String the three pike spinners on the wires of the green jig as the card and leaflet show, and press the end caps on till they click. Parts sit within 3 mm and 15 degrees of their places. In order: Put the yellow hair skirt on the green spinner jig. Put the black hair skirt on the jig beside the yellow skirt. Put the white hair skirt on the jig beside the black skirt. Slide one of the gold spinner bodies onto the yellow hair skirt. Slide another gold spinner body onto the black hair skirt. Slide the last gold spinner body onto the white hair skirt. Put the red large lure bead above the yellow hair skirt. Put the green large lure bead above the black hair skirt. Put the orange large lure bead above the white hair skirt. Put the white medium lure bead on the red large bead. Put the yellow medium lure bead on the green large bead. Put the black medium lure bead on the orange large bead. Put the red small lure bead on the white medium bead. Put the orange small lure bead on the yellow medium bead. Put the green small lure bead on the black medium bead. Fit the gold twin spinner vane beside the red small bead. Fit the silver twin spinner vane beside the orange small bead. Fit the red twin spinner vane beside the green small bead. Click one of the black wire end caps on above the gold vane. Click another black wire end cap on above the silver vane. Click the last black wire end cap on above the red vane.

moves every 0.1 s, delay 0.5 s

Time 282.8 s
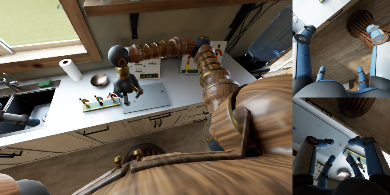C557 R474630335500600500400500503069t500455679i545500679m500544679r456500679e571571370 L398564258500600500590500544195t500610679i610500679m500390679r390500679e341532179

hold
hold
hold
hold
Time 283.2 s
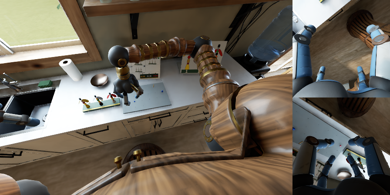C557 R474630335500600500400500503069t500455679i545500679m500544679r456500679e571571370 L397565258500600500590500544195t500610679i610500679m500390679r390500679e341532179

hold
hold
hold
hold
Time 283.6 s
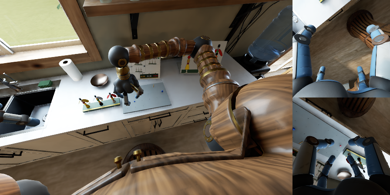C557 R474630335500600500400500503069t500455679i545500679m500544679r456500679e571571370 L397564258500600500590500544195t500610679i610500679m500390679r390500679e341532179

done
